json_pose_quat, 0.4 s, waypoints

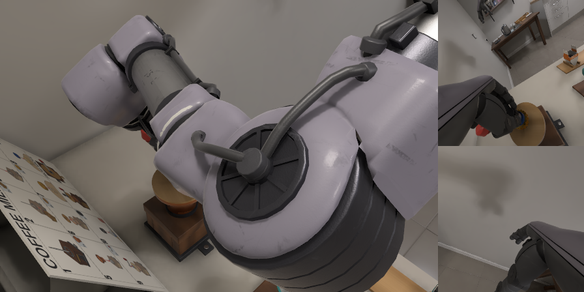R 487 -386 1170, 0 0 -100, 100 0 0, 96, tips 15 -12 123, 26 105 124, 5 106 125, -16 106 122, -40 102 103. L 345 427 968, 1 0 -100, -34 94 0, 15, tips 18 -32 124, 22 -61 125, 5 -64 125, -12 -43 56, -28 -40 50. Base. Camera -80 621 1455, 60 -38 -70, -52 -85 2
{"right": {"position": [0.487, -0.386, 1.170], "rotation": [0.000, 0.707, 0.707, 0.000], "gripper": 0.096, "thumb": [0.015, -0.012, 0.123], "index": [0.026, 0.105, 0.124], "middle": [0.005, 0.106, 0.125], "ring": [-0.016, 0.106, 0.122], "little": [-0.040, 0.102, 0.103]}, "left": {"position": [0.345, 0.427, 0.968], "rotation": [0.004, -0.174, 0.985, 0.000], "gripper": 0.015, "thumb": [0.018, -0.032, 0.124], "index": [0.022, -0.061, 0.125], "middle": [0.005, -0.064, 0.125], "ring": [-0.012, -0.043, 0.056], "little": [-0.028, -0.040, 0.050]}, "base": [0.000, 0.000, 0.000]}

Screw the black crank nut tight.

{"left": {"rotation": [0.005, -0.144, 0.990, 0.000], "gripper": 0.001, "thumb": [0.017, -0.066, 0.108], "index": [0.021, -0.045, 0.118], "middle": [0.005, -0.046, 0.116]}}
